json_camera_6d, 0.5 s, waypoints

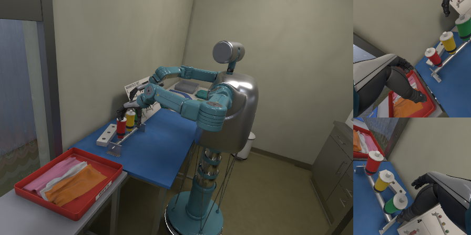R -232 -106 1294, -23 90 38, -96 -15 -22, 91, tips 15 -6 125, 21 100 125, 4 100 126. L -226 20 989, -24 87 44, 89 37 -26, 81, tips 15 1 125, 22 -96 126, 4 -95 126. Base. Camera 724, 17 -89 -41
{"right": {"position": [-0.232, -0.106, 1.294], "rotation": [0.143, 0.418, -0.897, -0.963, -0.151, -0.224], "gripper": 0.091, "thumb": [0.015, -0.006, 0.125], "index": [0.021, 0.100, 0.125], "middle": [0.004, 0.100, 0.126]}, "left": {"position": [-0.226, 0.020, 0.989], "rotation": [0.385, -0.328, 0.862, 0.892, 0.371, -0.258], "gripper": 0.081, "thumb": [0.015, 0.001, 0.125], "index": [0.022, -0.096, 0.126], "middle": [0.004, -0.095, 0.126]}, "base": [0.000, 0.000, 0.000]}

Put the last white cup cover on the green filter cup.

{"right": {"position": [-0.193, -0.138, 1.320], "rotation": [0.143, 0.419, -0.897, -0.963, -0.150, -0.223], "gripper": 0.096, "thumb": [0.015, -0.012, 0.124], "index": [0.021, 0.105, 0.124], "middle": [0.004, 0.106, 0.125]}, "left": {"position": [-0.226, 0.020, 0.989], "rotation": [0.386, -0.329, 0.862, 0.893, 0.368, -0.259], "gripper": 0.096, "thumb": [0.015, 0.012, 0.123], "index": [0.022, -0.106, 0.124], "middle": [0.004, -0.106, 0.125]}, "base": [0.000, 0.001, 0.000]}
